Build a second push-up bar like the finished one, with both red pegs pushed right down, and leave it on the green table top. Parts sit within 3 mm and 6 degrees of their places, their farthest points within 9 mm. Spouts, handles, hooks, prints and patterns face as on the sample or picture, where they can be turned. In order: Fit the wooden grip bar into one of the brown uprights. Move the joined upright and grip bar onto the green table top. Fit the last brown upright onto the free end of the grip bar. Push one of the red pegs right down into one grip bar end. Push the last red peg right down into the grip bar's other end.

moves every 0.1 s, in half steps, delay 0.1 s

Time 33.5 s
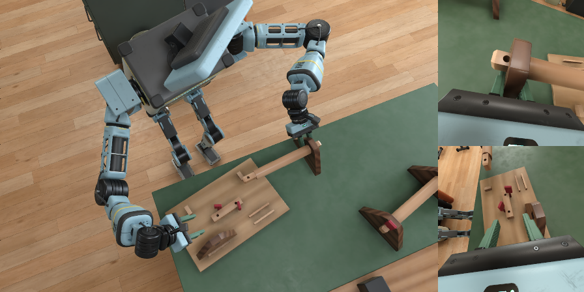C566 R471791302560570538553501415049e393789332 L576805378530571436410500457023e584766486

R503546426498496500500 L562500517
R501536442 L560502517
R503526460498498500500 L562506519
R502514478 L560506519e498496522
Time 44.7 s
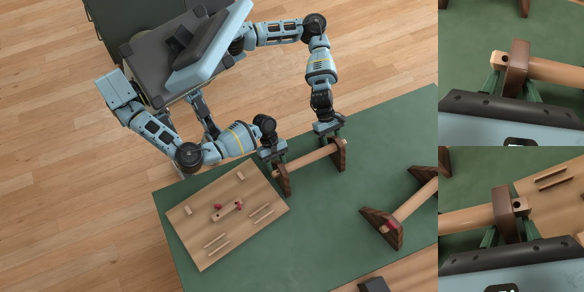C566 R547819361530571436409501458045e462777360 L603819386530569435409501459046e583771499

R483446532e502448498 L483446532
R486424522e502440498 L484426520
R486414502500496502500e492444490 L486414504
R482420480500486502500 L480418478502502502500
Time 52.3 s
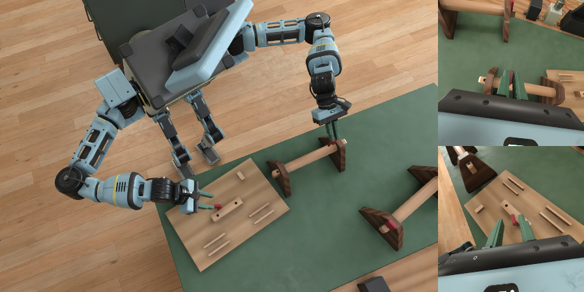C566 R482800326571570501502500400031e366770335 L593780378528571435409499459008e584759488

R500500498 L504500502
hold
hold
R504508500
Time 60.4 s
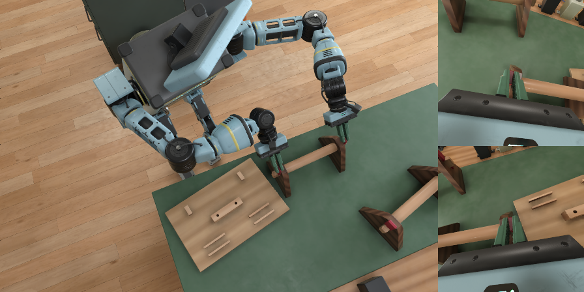C566 R544799356533569436410502456008e458761355 L608798385529570434409500459008e584766497

R502520498504500504500 L502520498
R502514500502500504500 L502514498502502502500
R502508500 L502508498
R502504502500500502522 L500502500500500500522
R500502502 L500502500500500500500
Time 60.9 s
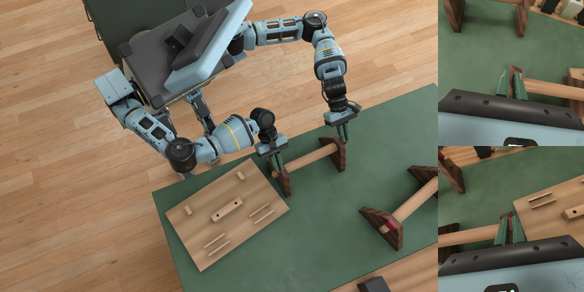C566 R544799356532570436410502457008e458761355 L608798385528570434408499460008e583767497

hold
hold
R500498500
R500494500 L500494502
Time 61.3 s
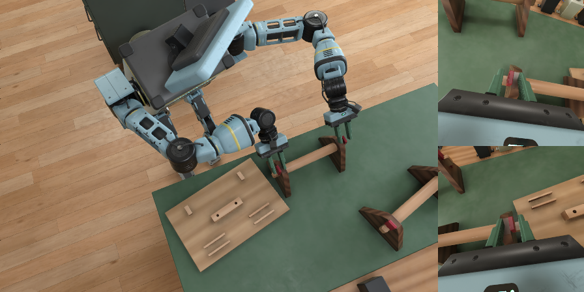C566 R544799356532570436410501457030e458761355 L608798385529570434408500460030e583767497

R498486504e500482502 L498484504
R496470510e498476502 L496468510
R494454516500502500530 L494454514500500500530
R490444522 L492444520
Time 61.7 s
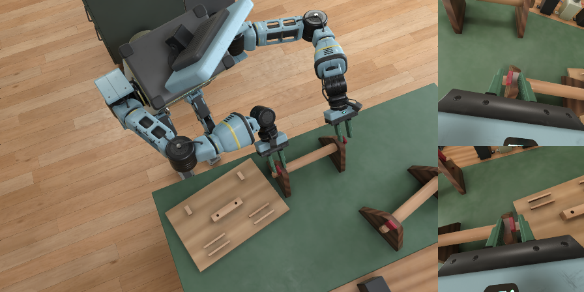C566 R544796357532570436410501457030e458758356 L608794386528570434408499460030e583766498

R488438526 L488438526e496480520
R486438528 L487440532e496480520
R486442528e500478508 L487440530e494482520
R490460522e498474508 L490460522
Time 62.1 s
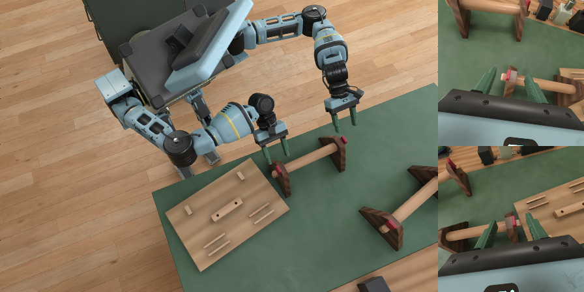C566 R541783362531570435410501457060e458750358 L606781391529569434408500460060e582762502

R494474514e496470508 L494474514
R498486506 L498488506
hold
hold
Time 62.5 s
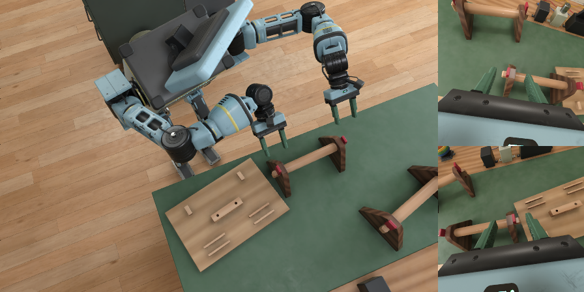C566 R540777366531570436410501457060e458746359 L604775395529570434408500460060e582761504

R500500498 L500500498
hold
hold
hold
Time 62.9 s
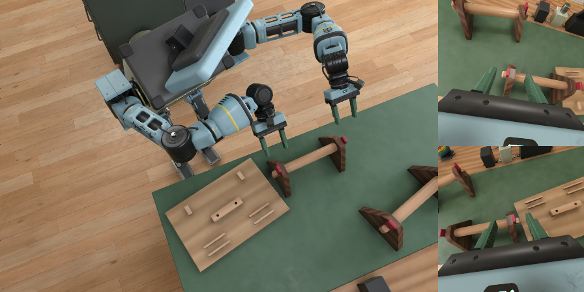C566 R540776365531570436410501457060e458745359 L604775395529570434408500460060e582761504

hold
hold
hold
hold
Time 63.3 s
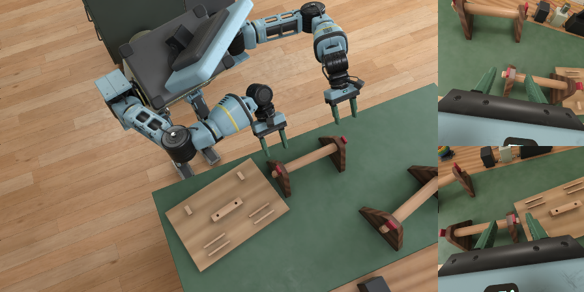C566 R540776365531570436410501457060e458745359 L604775395529570434408500460060e582761504

done
